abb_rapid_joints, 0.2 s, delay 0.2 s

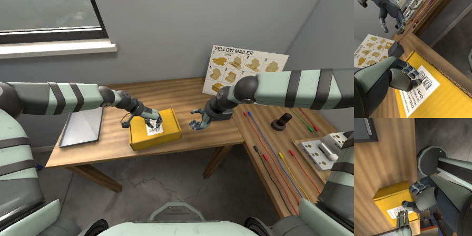R joints 135 32 46 116 33 -19 139, 487 -77 176, 59 64 -50, -51 -19 -84, 30, tips 13 18 104, 18 61 105, 4 61 105, -11 61 102. L joints 123 31 35 100 9 -29 -87, 493 104 103, -5 -2 -100, -19 98 -1, 10, tips 13 -29 104, 18 -51 105, 3 -52 105, -10 -54 102. Torso joints 748. Base. Head -1 52. Camera 130 -1 624, 62 -1 -79, -1 -100 0
T_ROB_R: MoveAbsJ [134.7,32.2,46.1,116.5,32.7,-19.1,139.2], vmax, fine, tool0;
T_ROB_R: g_MoveTo 30.2;
T_ROB_R: Set_thumb [12.5,17.9,104.0];
T_ROB_R: Set_index [17.6,60.5,105.4];
T_ROB_R: Set_middle [3.8,60.9,104.9];
T_ROB_R: Set_ring [-10.9,61.4,101.9];
T_ROB_L: MoveAbsJ [122.8,31.3,35.1,99.6,9.0,-29.0,-87.2], vmax, fine, tool0;
T_ROB_L: g_MoveTo 9.8;
T_ROB_L: Set_thumb [13.1,-28.7,103.7];
T_ROB_L: Set_index [17.5,-50.5,104.9];
T_ROB_L: Set_middle [3.5,-51.7,104.9];
T_ROB_L: Set_ring [-10.4,-53.6,102.5];
Set_torso [747.8];
Set_base [0.0,0.0,0.0];
Set_head [-0.6,51.6];

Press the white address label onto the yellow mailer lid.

T_ROB_R: MoveAbsJ [134.6,32.1,46.1,116.3,32.6,-19.2,139.1], vmax, fine, tool0;
T_ROB_R: Set_thumb [12.7,18.3,104.1];
T_ROB_R: Set_index [17.5,60.1,105.0];
T_ROB_R: Set_middle [3.8,60.3,104.9];
T_ROB_R: Set_ring [-10.9,60.8,101.9];
T_ROB_L: MoveAbsJ [121.1,30.9,34.6,98.9,8.1,-28.2,-88.0], vmax, fine, tool0;
T_ROB_L: g_MoveTo 13.8;
T_ROB_L: Set_thumb [12.3,-26.5,104.3];
T_ROB_L: Set_index [17.5,-52.9,105.5];
T_ROB_L: Set_middle [3.5,-52.7,104.9];
T_ROB_L: Set_ring [-10.5,-53.5,102.5];
Set_base [-0.1,0.0,0.0];
